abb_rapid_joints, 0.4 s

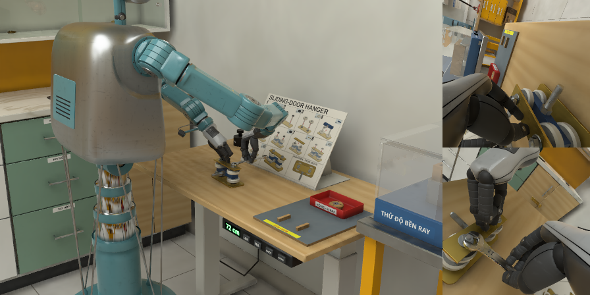R joints 56 35 -66 72 98 -63 -70, 481 -157 80, -5 3 -100, 0 100 3, 8, tips 15 35 124, 22 58 125, 3 58 125. L joints 64 11 -100 93 26 -39 3, 405 -113 82, 46 -5 -89, 8 100 -2, 1, tips 14 -35 124, 16 -59 125, 7 -44 74. Torso joints 322. Base. Camera -769 -1653 749, 57 76 -31, 80 -60 0
T_ROB_R: MoveAbsJ [55.9,35.4,-66.1,71.9,98.0,-63.0,-69.9], vmax, fine, tool0;
T_ROB_R: g_MoveTo 8.2;
T_ROB_R: Set_thumb [15.2,34.9,124.0];
T_ROB_R: Set_index [22.0,57.8,125.4];
T_ROB_R: Set_middle [3.4,58.4,125.4];
T_ROB_L: MoveAbsJ [63.9,10.5,-100.1,93.4,26.2,-38.9,2.8], vmax, fine, tool0;
T_ROB_L: g_MoveTo 1.0;
T_ROB_L: Set_thumb [14.2,-35.5,124.2];
T_ROB_L: Set_index [15.7,-58.8,125.2];
T_ROB_L: Set_middle [6.6,-44.1,74.2];
Set_torso [322.3];
Set_base [0.0,0.0,0.0];

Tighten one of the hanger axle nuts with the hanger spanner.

T_ROB_R: MoveAbsJ [55.2,37.0,-66.3,75.2,96.6,-61.6,-67.9], vmax, fine, tool0;
T_ROB_R: g_MoveTo 0.0;
T_ROB_R: Set_thumb [17.0,52.4,117.3];
T_ROB_R: Set_index [20.8,46.1,120.8];
T_ROB_R: Set_middle [3.6,52.2,122.8];
T_ROB_L: MoveAbsJ [63.3,10.2,-101.2,90.9,27.0,-38.0,2.3], vmax, fine, tool0;
T_ROB_L: g_MoveTo 0.3;
T_ROB_L: Set_thumb [21.1,-38.9,123.4];
T_ROB_L: Set_index [16.2,-55.2,125.2];
T_ROB_L: Set_middle [6.6,-44.0,74.2];
Set_torso [321.4];
